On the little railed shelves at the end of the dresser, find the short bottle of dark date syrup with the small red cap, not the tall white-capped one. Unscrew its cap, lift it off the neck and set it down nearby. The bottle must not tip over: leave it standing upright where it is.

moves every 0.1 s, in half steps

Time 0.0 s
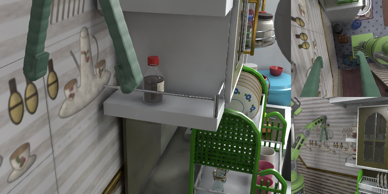C523 R475549382500600500594500467140e547516341

R500500500500500500460
R505502515504500498460
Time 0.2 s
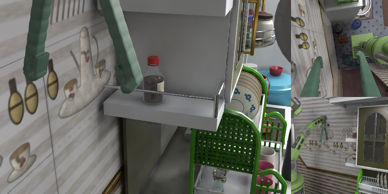C523 R475549383500600500594500467140e547516341

R510502537508500497460
R516504564515498495500
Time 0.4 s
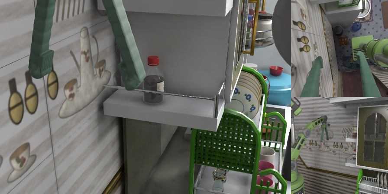C523 R476550388501600504594500467140e547516342

R521508587521498494500
R524508597525498492460
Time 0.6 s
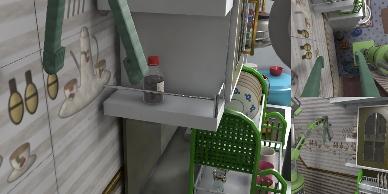C523 R479551398504599512595501468126e547517343

R526508599525498492460
R526508599525500492460
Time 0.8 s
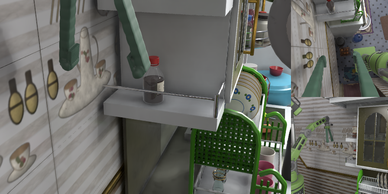C523 R482552409506598521595501468109e547517345

R526508601525500492460
R526508601525498492460
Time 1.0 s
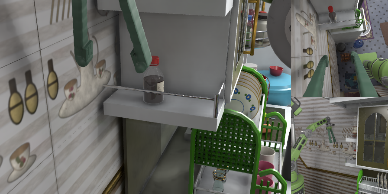C523 R484552418508596527595501468095e548517346

R524508599525498492460
R524506599525498492464
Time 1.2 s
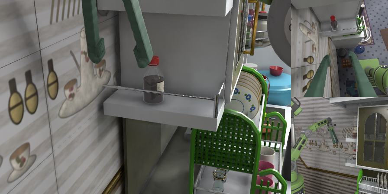C523 R487553428511593535595501469077e548517348

R524508599525498492500
R526508601527498493500
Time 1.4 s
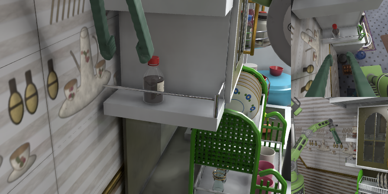C523 R490555442514588545595500470055e549518350

R526508599529498493500
R526508599529498493500
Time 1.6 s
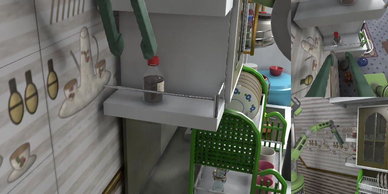C523 R494555453516583553596501470050e550517350

R524508599531498491500
R522510597533496489500
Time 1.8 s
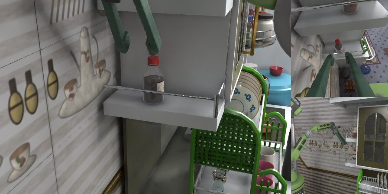C523 R496557464519576562596500471050e551517351

R523510591535496489500
R519508570533498491500
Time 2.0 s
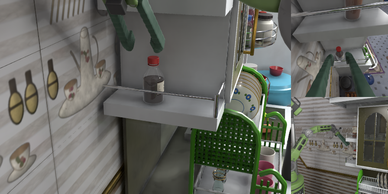C523 R499558474521567571596500472050e553516351

R511506547527498495500
R503504526517498496500
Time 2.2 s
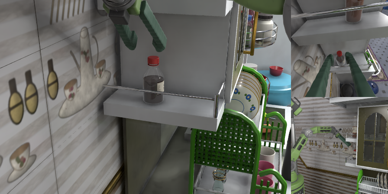C523 R500558478522560577596500473050e554516351

hold
R500500500502498500500
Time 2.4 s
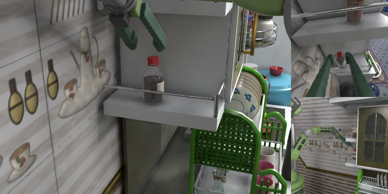C523 R500558479522559578596500473050e554516350

hold
hold
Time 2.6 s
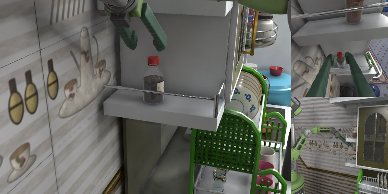C523 R500558478521559578596500474050e554515350

hold
hold
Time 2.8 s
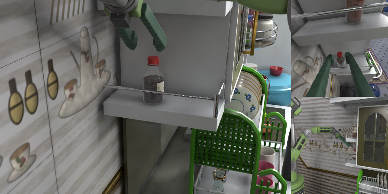C523 R500558478521559578596500474050e555515350

R504508519500506500477
R507516535500510500500
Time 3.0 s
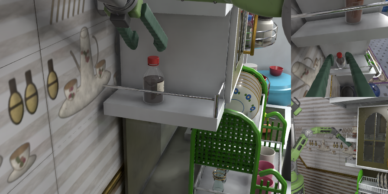C523 R501559481523559577596500471050e553516351

R507524549500514500500
R513526554500516500500
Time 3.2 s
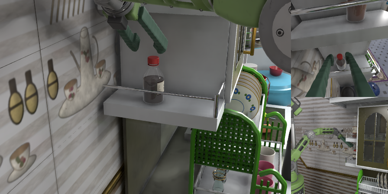C523 R501562485527559576594500467050e550521356

R517526554502518500500
R517526552502518498500
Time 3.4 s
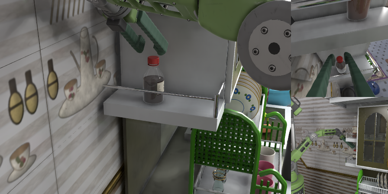C523 R503564491532560574592500460040e545528363

R514522542502516498500
R512518525502512500500
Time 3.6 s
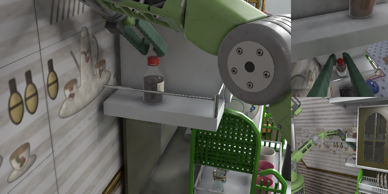C523 R505567496537560571589500455027e541535369

R507508509
R504500502502502498500
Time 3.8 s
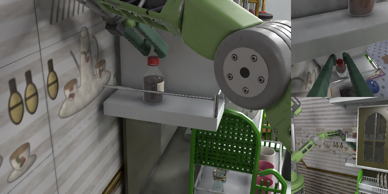C523 R506568497538559571588500452027e540538371

hold
hold
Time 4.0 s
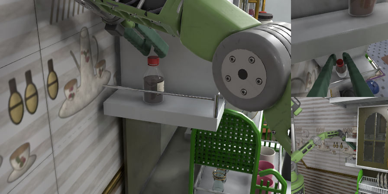C523 R506568497539559571588500452027e540538371

R498506500
R500512500
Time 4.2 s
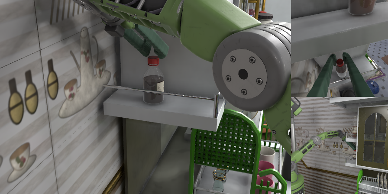C523 R506569497539559571588500452027e540538371

R498514502
R500510502
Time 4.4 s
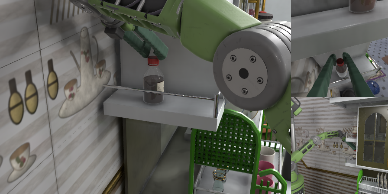C523 R505570497539558571588500452027e540538371

hold
hold
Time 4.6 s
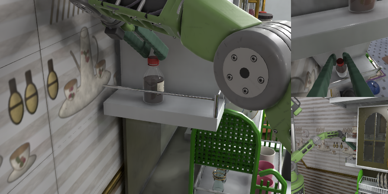C523 R505570497539558571588500452027e540538371

R500508500500500500493
hold
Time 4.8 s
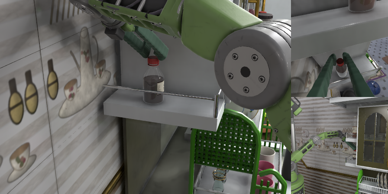C523 R506570497539558572588500452028e540537370

hold
R500506502498500500504
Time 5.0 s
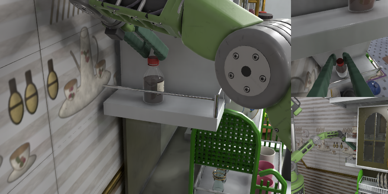C523 R505570497539558572588501452027e540537370

hold
hold
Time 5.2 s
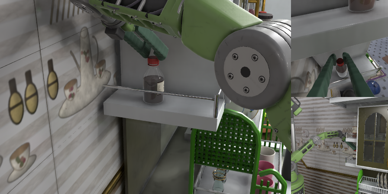C523 R505570497539558571588501452027e540537370

R500506500
hold
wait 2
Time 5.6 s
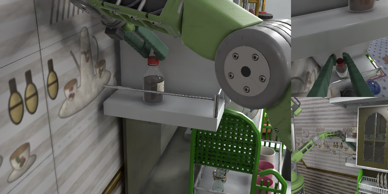C523 R505570497539558571588501452027e540537370

R500520502496500498500
R500534504494500497500
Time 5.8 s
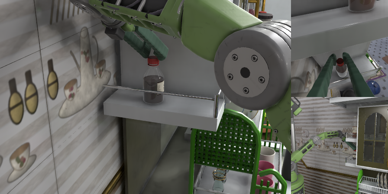C523 R505570497539558571588500452027e540538371

R499550506492500495504
R499564508490502495492
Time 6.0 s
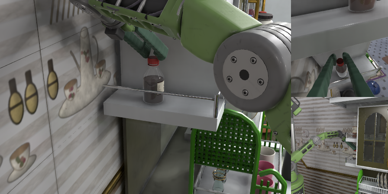C523 R505570497539558571588500452026e539539371

R499570508
R499574508490500495500
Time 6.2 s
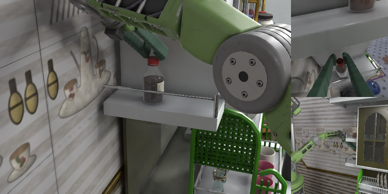C523 R505570497539558572588500452026e539539371

R499576510488496495500
R499576510488490495500
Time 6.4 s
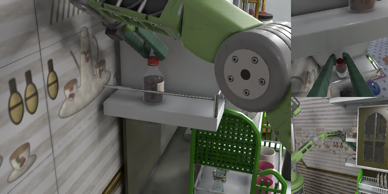C523 R505570497538558572589500454026e540538371

R499576510488482495500
R497578510488476497500
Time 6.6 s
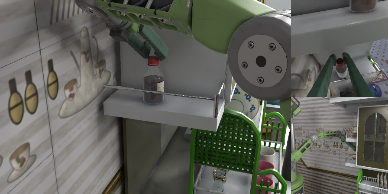C523 R505570497532557575592500460026e543533368

R497578512486470497500
R497580512486466497500
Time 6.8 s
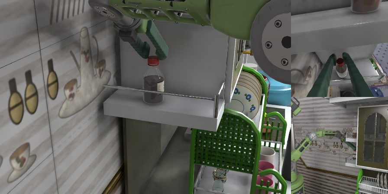C523 R505570497523558578596500472026e549526364

R497580510486466497500
R497580510486466495500
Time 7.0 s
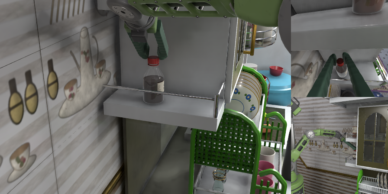C523 R505570498512558581599500485026e555520360

R497578510486466495500
R497576508488466495500
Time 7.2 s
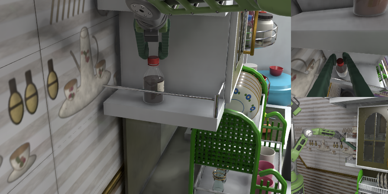C523 R505570498501558581600500499026e561515357

R495576508488468495500
R495574506488468495500
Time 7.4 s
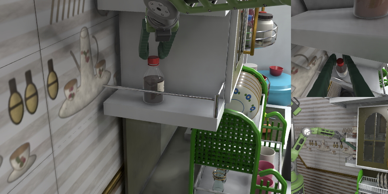C523 R504570498490559580599501512026e566512355

R495572506488468495500
R495570506490468495500
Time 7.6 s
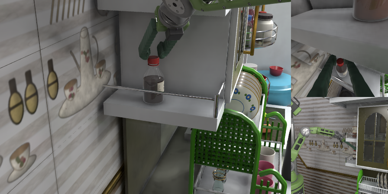C523 R504570498479559578597501525026e571510353

R496568504491474493500
R496560504493480493519
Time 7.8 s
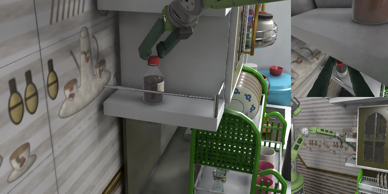C523 R504570498472559576594500534026e573509353

R496534502496490496500
R496508500500498500500
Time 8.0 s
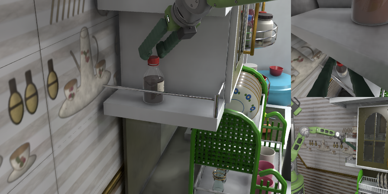C523 R504570497470559575593500537030e575509352

R496502500
R498494500
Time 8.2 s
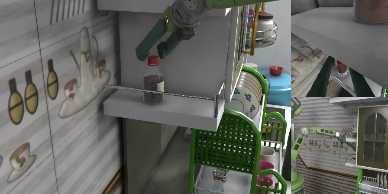C523 R503570498470559575593500537043e575509352

hold
hold
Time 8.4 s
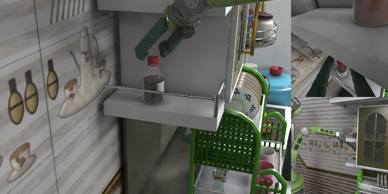C523 R504570497470559575593500537045e575508352

R500502502
hold
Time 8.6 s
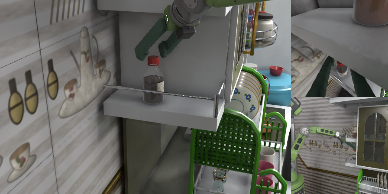C523 R504570497470559575593500537045e575508352

hold
R500502500500510500500
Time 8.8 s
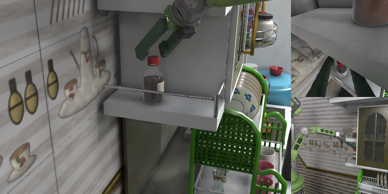C523 R504570497471559575593500536045e575508352

R500502500500522500500
R500502500500530500500
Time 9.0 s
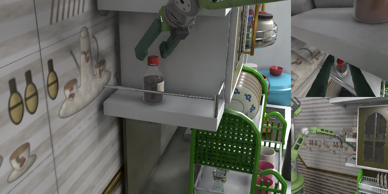C523 R504570497478559578596501527045e573509352

R502500500500536500500
R506500503500538498500
